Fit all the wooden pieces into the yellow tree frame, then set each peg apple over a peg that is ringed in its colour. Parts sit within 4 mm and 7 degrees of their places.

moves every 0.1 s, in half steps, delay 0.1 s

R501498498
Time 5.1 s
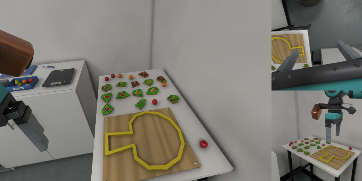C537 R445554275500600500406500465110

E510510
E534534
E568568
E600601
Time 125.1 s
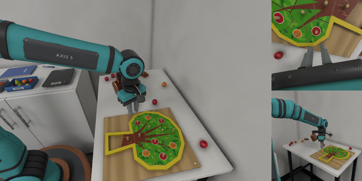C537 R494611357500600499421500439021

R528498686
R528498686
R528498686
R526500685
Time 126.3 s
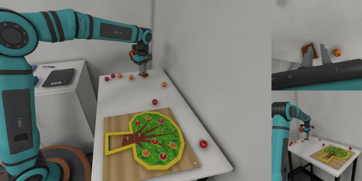C537 R508611444500600499421499439021

R504498534
hold
hold
hold
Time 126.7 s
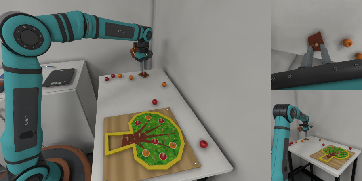C537 R509612452500600500421500439021

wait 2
R501508498
R501516498
R501528498
R500534497
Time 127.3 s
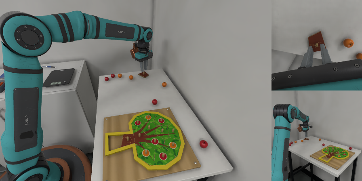C537 R510613453500600500421500439021

R500532497
R500526497
hold
hold
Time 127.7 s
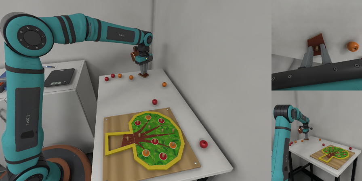C537 R510618452500600500421500439021

hold
R498498499500500500478
hold
hold
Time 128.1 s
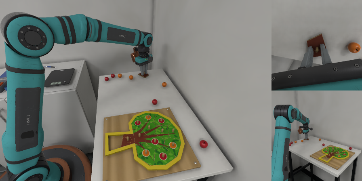C537 R510619452500600500421500439017

hold
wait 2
R498486499
R498474496
R495450481500502500500
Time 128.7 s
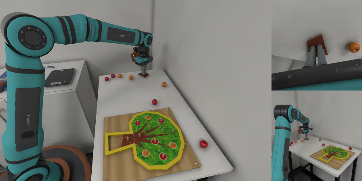C537 R510619452500600500421500439006

R489436456500506500500
R478440417500510500500
R468458380500514500500
R460476349500518500500
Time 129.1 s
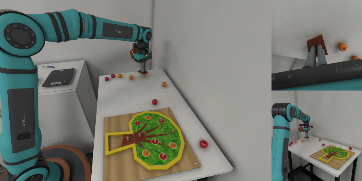C537 R508610445500600500419500442006

R456488330500522500500
R453494322500522500500
R453498319499522502500
R452498320497522501500
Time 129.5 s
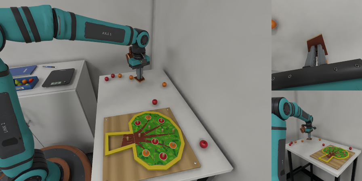C537 R501608418500600501413500451006

R452498319497524501500
R452498319498524499500
R452498319498524499500
R451498319498522499500
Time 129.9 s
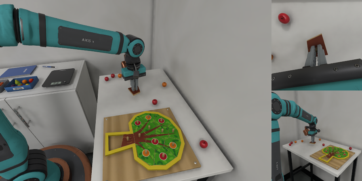C537 R494608389500600500407500463006

R451498321497522501500
R451498320497522501500
R452498319497524501500
R451498320498524499500
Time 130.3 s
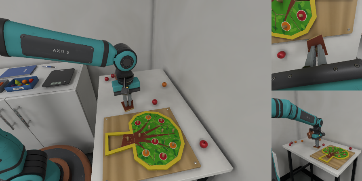C537 R486608360500600501403500474006

R453498324498522500500
R457500338498520500500
R462504359498518500500
R473516397
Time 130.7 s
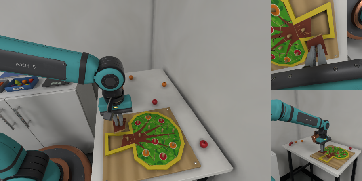C537 R479609333500600501401500486006

R482528435496508500500
R491530467
R495524485
R498512496
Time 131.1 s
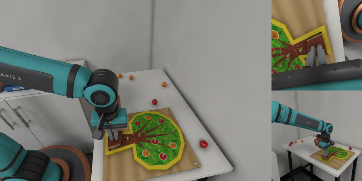C537 R476613322500600500400500491006

hold
R498500500
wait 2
R498500500
hold
R498504500
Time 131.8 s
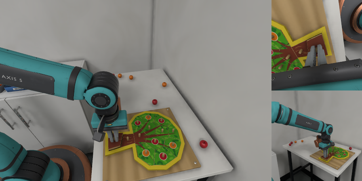C537 R476614322500600499400500491006

R498506498
R498508498
R498508498
R498508500
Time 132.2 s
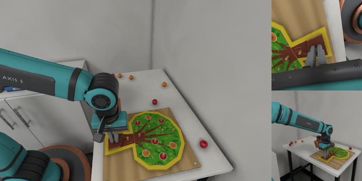C537 R476615322500600499400500491006

R500510500
R500506500
hold
R498500500
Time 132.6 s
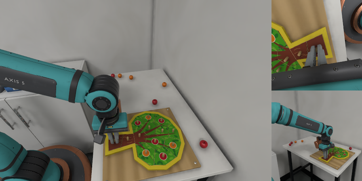C537 R476617322500600499400500491006

hold
hold
R498498500500500500515
hold
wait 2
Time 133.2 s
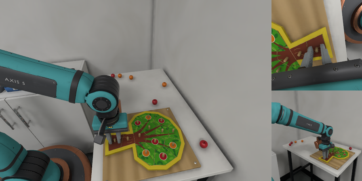C537 R476617322500600500400500491021

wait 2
R498492500500500500518
R498486500
R498474500
R502466502
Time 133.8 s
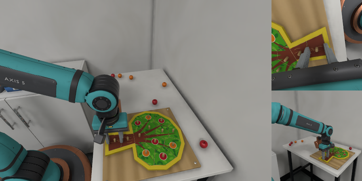C537 R476616322500600499400500491039

R513466517
R527474537
R552484567500498500500
R574492593502496500500
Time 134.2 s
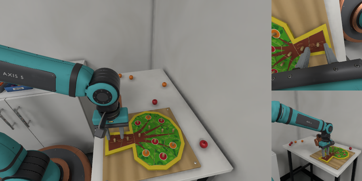C537 R478612324500600499400500491039

R592496615
R600498628502494500500
R605498635
R606500638500494500500
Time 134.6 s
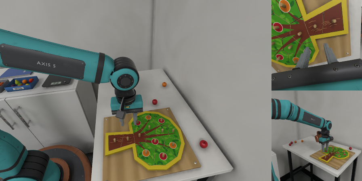C537 R491611341500600500401499489039

R607500637
R604502636502494498500
R595504623
R580504606502496498500
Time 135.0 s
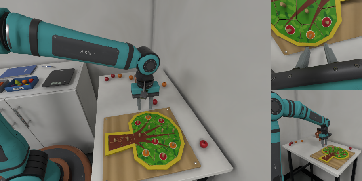C537 R509611363499600499401499487039

R557502577
R535500550
R517498523
hold
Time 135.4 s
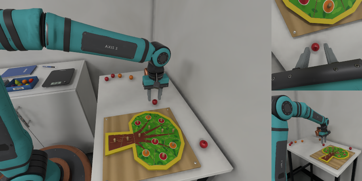C537 R520612377499600499401499485039

hold
R498498502500498500500
hold
hold
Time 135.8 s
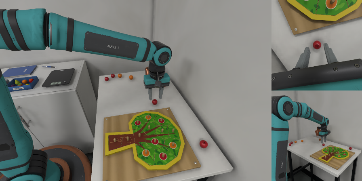C537 R521612378500600500401500484039

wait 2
R498506500
R498516500
R498530500
R498536500
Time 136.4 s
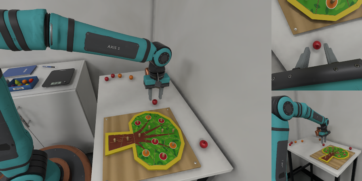C537 R521613378499600500401499484039

R498534500
R498526500
R498516500
hold
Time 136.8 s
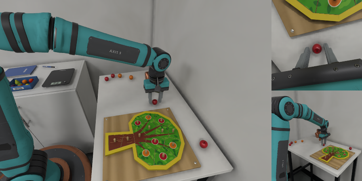C537 R521619378499600500401499484039

hold
R498498500500500500460
hold
hold
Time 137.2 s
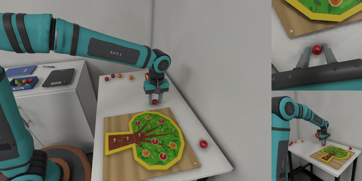C537 R521620378500600500401499484027

hold
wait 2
R498486500
R498472498
R498450488
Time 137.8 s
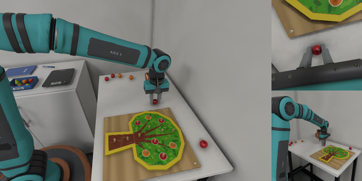C537 R521619378499600500401499484026

R497436467
R498442427
R496458386
R497478349
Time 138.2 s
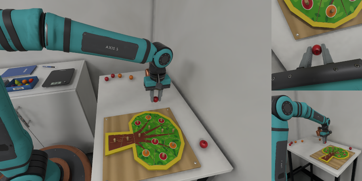C537 R521611371500600500401500484026

R496490327
R496496315
R497498311
R495498309
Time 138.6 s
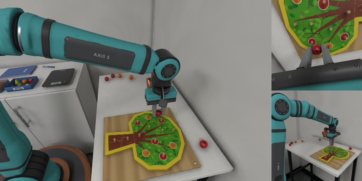C537 R521609344499600501401500484026

R496498315
R496498337
R496498366
R496500410
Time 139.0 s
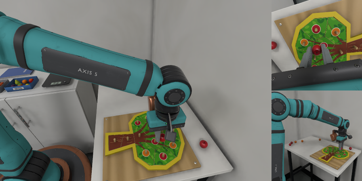C537 R520609316499600501401500484026

R496500449
R498504477
R497508493
R496508497
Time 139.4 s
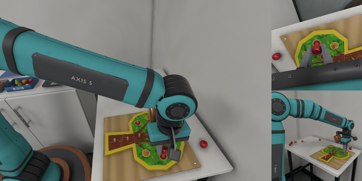C537 R520610307499600500401499484026

R498506500
R498502500
hold
hold
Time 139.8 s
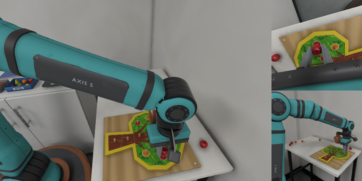C537 R520611307499600500401499484026

hold
hold
hold
R496498501
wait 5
R498500500
R500504500
R498508500
R498510500
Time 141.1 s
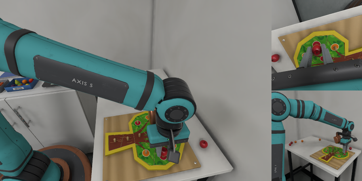C537 R520611307499600500401499484026

R498512500
R498512500
R498512502
R498510502
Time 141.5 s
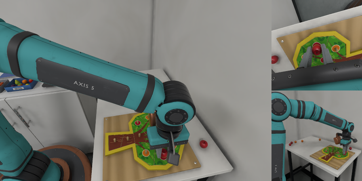C537 R520614307499600500401499484026

R498508502
hold
R498502500
hold
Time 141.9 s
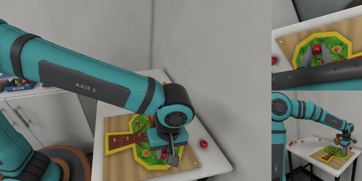C537 R520616307499600500401499484026

hold
R498498500500500498515
R498498500500500498510
hold
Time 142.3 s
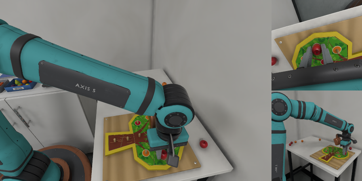C537 R520616307500600500401500484036

R496496499500500500500
hold
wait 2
R498490502
R500480502
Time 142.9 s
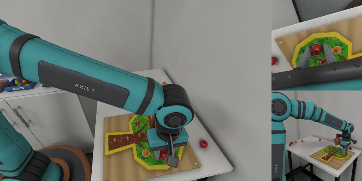C537 R520616307500600500401500484036

R506462503498496500500
R519452505496490499500
R550454515492474499500
R589468526489454496500
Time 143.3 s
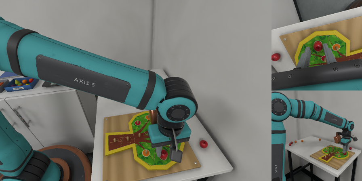C537 R522610307500600499402500481036

R627488538483434492500
R652502544480422490500
R655512544479422487500
R641518541482428486500
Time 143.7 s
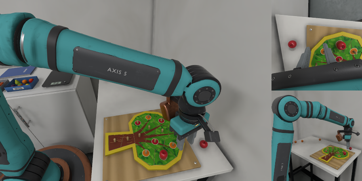C537 R542608313505599491415500448036

R602516531488446489500
R564510520494464492500
R533502510497482494500
hold
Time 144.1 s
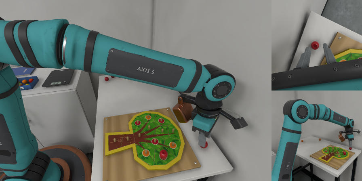C537 R559611318513598487433499425036

hold
hold
hold
R497506500500500500504
R497516500
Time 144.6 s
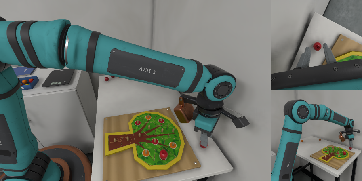C537 R560611318515598487435500424036

R497528500
R498536501
R498534501
R498526501
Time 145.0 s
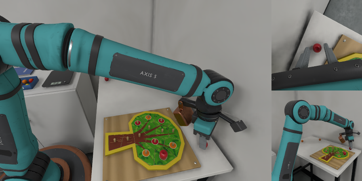C537 R560616318515598487435500424040

R497514500
hold
hold
R497498500499500498460
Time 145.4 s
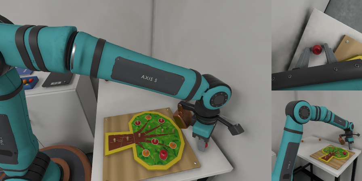C537 R560619318515598487435500424040

hold
hold
hold
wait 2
R497486500
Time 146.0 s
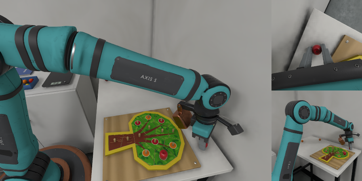C537 R560619318515598486435500424026

R496472501
R487444506
R471424512
R437424525
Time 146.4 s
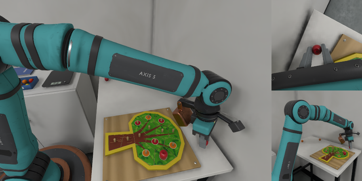C537 R559615319515598486435500424026

R404438538
R371462553
R351480563
R340492566501500502500
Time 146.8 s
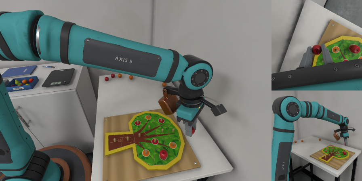C537 R544606325516598486435500424026

R336496567
R338498566
R340500566
R358502559
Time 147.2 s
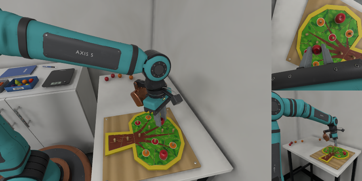C537 R518605336516598486435500424026

R381506549
R418516534
R450524519
R478526508
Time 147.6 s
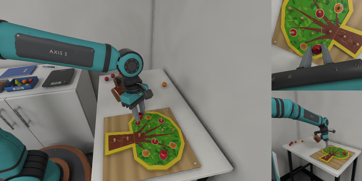C537 R500607343515598486435500424026

R491520502
R496510501
hold
hold
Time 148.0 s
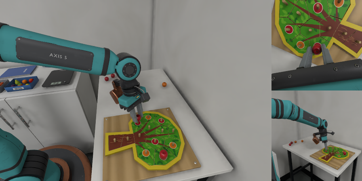C537 R499610344515598487435500424026

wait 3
R499500498
R499504498
R497508500
R498510501
R498512501
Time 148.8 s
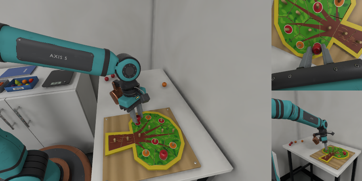C537 R499611344515598487435500424026

R500512500
R499512498
R499512498
R497510500
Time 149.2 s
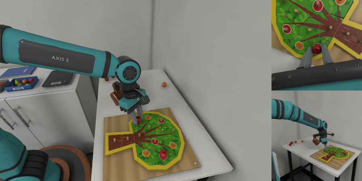C537 R499613344515598487435500424026

R497508500
hold
hold
hold
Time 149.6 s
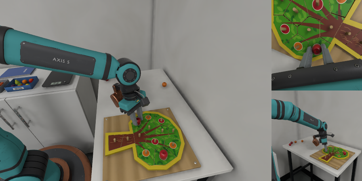C537 R499615344515598487435500424026

R498498501500500500514
R498498501500500500510
R499496498
R499496498
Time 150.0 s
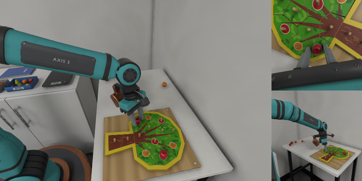C537 R499615344515598487435500424036

hold
hold
R497490500
R498482501
R501464507
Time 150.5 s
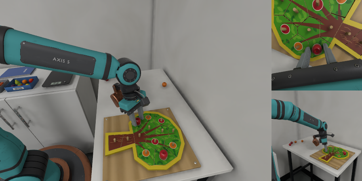C537 R499615344515598487435500424036

R507452518
R524456546
R542468577501500502500
R562484612503500503500
